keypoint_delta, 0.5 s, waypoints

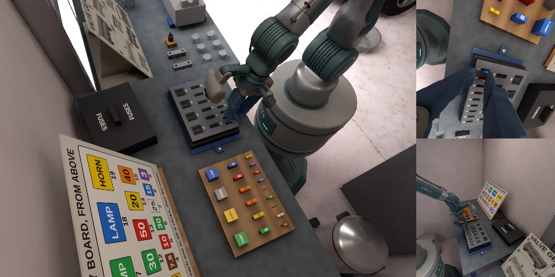R 107 587 405, -24 97 -10, -89 -26 -38, 21. Camera 1524, 6 88 48, 100 -7 0

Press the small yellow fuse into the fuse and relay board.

R546509388499501501499501501
